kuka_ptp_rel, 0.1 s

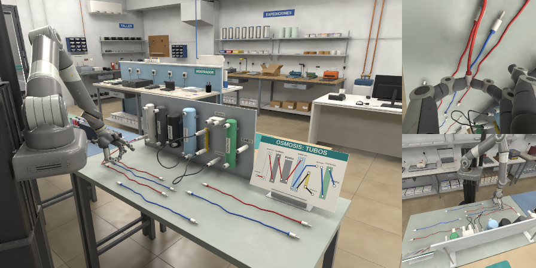R joints -93 48 -22 118 -32 16 52, 294 433 78, 39 -1 -92, 60 76 24, 6, tips 0 -17 158, 30 94 177, 0 12 161, -30 95 176. Torso joints 928. Base. Camera 232 -1011 670, 33 89 -31, 94 -35 -1

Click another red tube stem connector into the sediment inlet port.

PTP_REL {A1 -0.56, A2 0.59, A3 0.10, A4 0.51, A5 1.63, A6 1.21, A7 1.89}
GRIP(0.0)
